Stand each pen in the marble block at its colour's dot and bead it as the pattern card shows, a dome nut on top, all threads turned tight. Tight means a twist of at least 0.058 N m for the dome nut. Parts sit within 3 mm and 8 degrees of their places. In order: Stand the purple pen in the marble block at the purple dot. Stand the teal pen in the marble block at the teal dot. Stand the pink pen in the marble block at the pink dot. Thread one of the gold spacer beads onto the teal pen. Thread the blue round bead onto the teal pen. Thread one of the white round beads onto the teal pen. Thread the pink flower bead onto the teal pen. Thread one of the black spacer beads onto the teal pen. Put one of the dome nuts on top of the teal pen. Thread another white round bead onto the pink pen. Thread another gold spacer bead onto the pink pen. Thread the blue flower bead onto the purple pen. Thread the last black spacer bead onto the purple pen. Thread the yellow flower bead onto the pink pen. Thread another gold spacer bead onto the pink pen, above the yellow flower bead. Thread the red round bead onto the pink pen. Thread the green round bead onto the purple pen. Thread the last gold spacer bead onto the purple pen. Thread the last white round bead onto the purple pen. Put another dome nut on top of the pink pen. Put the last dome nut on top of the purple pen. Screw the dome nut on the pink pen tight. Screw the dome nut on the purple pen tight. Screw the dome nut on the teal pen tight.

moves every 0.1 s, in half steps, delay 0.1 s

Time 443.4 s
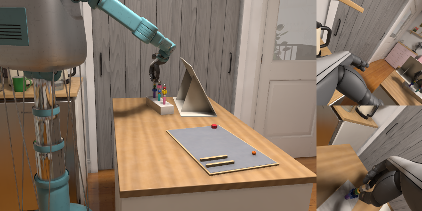C516 R498576668500600500450500587019t515530625i524564625m506564626e487507586 L332540692585537462464488407096t515512623i521394624m504394625e269527618

R500500500500504500500t500506500i500497501m501495500
R500500500500506500500i500496501
R500500500500508500500t500506500i500495500m500494500
R500500500500508500500t500504499i500497499m500498499
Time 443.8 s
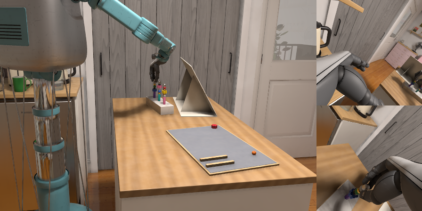C516 R498576668500600500453500588010t515535625i524560626m507559626e487507585 L332540693585537462464488407096t515512623i521394624m504394625e269527618

R500500500500508500500t501509497i499495498m499495498
R500500500500512500500
R501500499499534499500t501507498
R501500499499558499500t501507498i499495499
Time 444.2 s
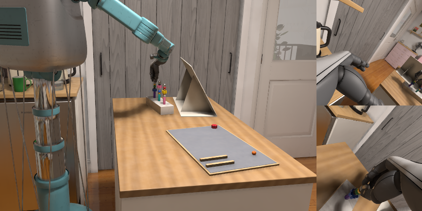C516 R498576668500600499466501594005t515538624i524559625m506557625e487506582 L332540693585537462464488407096t515512623i521394624m504394625e269527618

R496500498500570500500t501508498e498498459
R494500500501572501500t501509497i499494498m500496498
R496500501501574501500
R497500503500578500500t501508497i499495498
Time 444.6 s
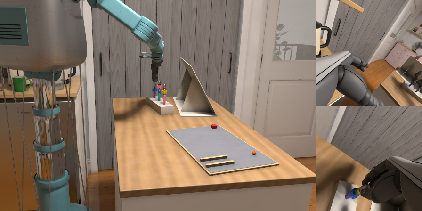C516 R497576668499600499517501599005t515538624i524558625m506557625e486508575 L332540693585537462464488407096t515512623i521394624m504394625e269527618

R500500503500592500500t501507498
R501500501501604499500i499496499m500497499
R501500501500608497500t501508498
R500500503499608499500
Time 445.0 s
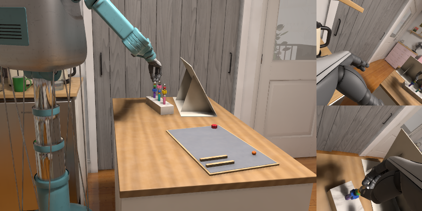C516 R497576668499600500577500563005t515537624i524558625m506557625e473522579 L332540692585537462464488407096t515512623i521394624m504394625e269527618

R500500503499608499500
R499500501499608499500t501506498i500496499
R499500501497608500500t501505498i500497499m500498499
R498500504499608501500
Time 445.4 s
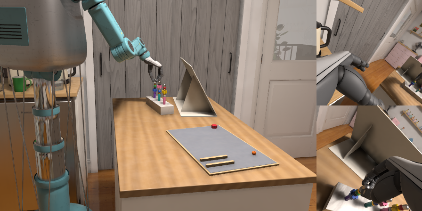C516 R498576668499600501599501490005t515537624i524558625m506557625e458529598 L332540693585537462464488407096t515512623i521394624m504394625e269527618

R498500504499608501500t500504499i499498499
R498500504497608500500t501505499
R500500503497608500500t501507498i499497499m500497499
R497500503499594501500
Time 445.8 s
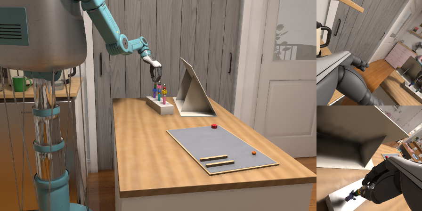C516 R498576669500600501562501422006t514537624i524558625m506557625e451521622 L332540693585537462464488407096t515512623i521394624m504394625e269527618

R494498502499554501500
hold
hold
hold
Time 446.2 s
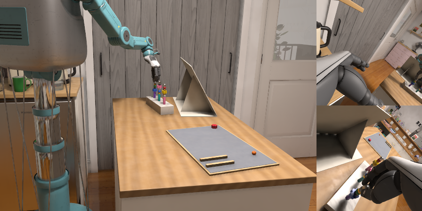C516 R497576669500600501542500409005t514537624i524558625m506557625e452515629 L332540693585537462464488407096t515512623i521394624m504394625e269527618

R500500500
Rt501505499
R500500500500498500500t500502500i500499500m500499500
R500500500500496500500t500499500i500501500m500501500
R500500500500494500500
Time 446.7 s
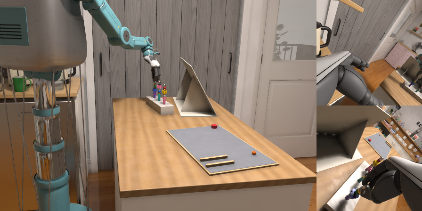C516 R497576669500600501543500410006t514537624i524559625m506557625e452515629 L332540693585537462464488407096t515512623i521394624m504394625e269527618

R500500500500492500500t500499500i500502500m500502500
R501500499500464500500t500498500i500502500m500503500e501532462
R501500499500424500500t500496500i500504500m500504500
R497500497500398500500t500495500m500504500
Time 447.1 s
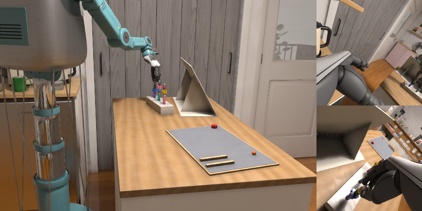C516 R498576669500600500560500420010t514535624i524561625m506560625e452522621 L332540693585537462464488407096t515512623i521394624m504394625e269527618

R496500496500392500500
R497502497500392500500t501497500e534530387
R500500500500392500500
R500500500501394501500
